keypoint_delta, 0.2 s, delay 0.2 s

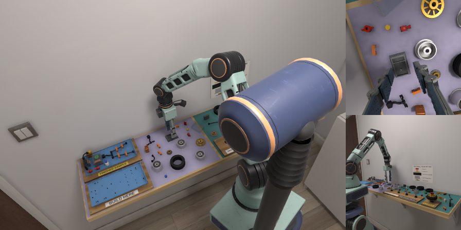R -114 940 852, 1 100 0, 43 -1 -91, 47. Base. Camera 1005, -8 70 71, 99 11 0

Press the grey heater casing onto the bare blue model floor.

R492531506498500503501500495 B500500500
